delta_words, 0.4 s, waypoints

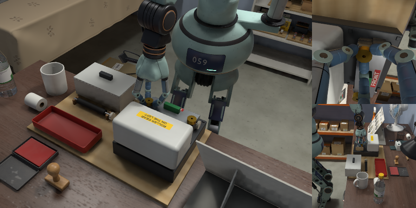R 5 530 631, -5 100 -8, 79 9 60, 21, tips 0 -19 147, 17 9 146, -16 9 146. Base. Camera 648, 3 65 76, 100 -5 0

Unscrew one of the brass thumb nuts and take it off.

R right 1 tipaway 0 open 8t500496500i503502500m496502500 B500500500
